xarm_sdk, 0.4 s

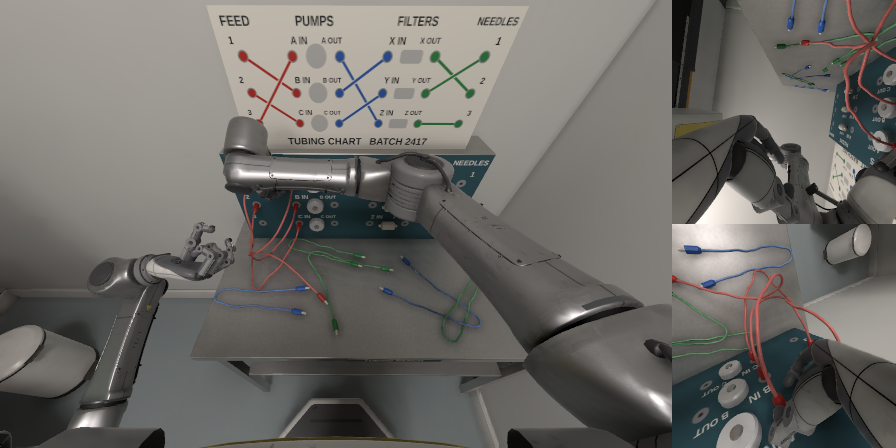R 682 143 277, 63 -53 -56, -2 71 -70, 16, tips 16 29 123, 18 74 123, 7 48 72, -11 45 64. L 462 255 315, 56 -61 56, 44 79 43, 17, tips 16 -28 122, 17 -74 123, 7 -47 80, -11 -44 71. Base. Head 0 46. Camera 136 3 686, 69 0 -72, 0 -100 0
right.set_servo_cartesian([682.0, 142.9, 277.4, -128.6, 26.3, -149.6])
right.set_gripper_position(131)
right.move_thumb(16.1, 29.0, 122.5)
right.move_index(17.8, 74.5, 123.3)
right.move_middle(6.9, 48.0, 71.9)
right.move_ring(-10.8, 45.2, 64.2)
left.set_servo_cartesian([462.1, 255.2, 314.9, 37.3, 45.3, -0.7])
left.set_gripper_position(138)
left.move_thumb(15.9, -27.5, 122.0)
left.move_index(17.4, -73.7, 123.5)
left.move_middle(7.1, -47.3, 79.7)
left.move_ring(-10.7, -43.6, 71.2)
base.move(0.0, 0.0, 0.0)
head.move(0.0, 45.9)

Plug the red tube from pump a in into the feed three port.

right.set_servo_cartesian([647.5, 131.3, 319.9, -137.5, 40.2, -152.3])
right.set_gripper_position(144)
right.move_thumb(16.3, 27.4, 122.6)
right.move_index(17.1, 74.1, 123.4)
right.move_middle(6.9, 47.1, 78.6)
right.move_ring(-10.8, 44.2, 70.2)
left.set_servo_cartesian([463.7, 241.3, 295.1, -8.5, 67.2, -32.6])
left.set_gripper_position(141)
left.move_thumb(16.2, -27.2, 121.9)
left.move_index(17.3, -73.5, 123.4)
left.move_middle(7.1, -47.6, 79.5)
left.move_ring(-10.7, -43.6, 71.1)
base.move(0.3, 0.1, 0.0)
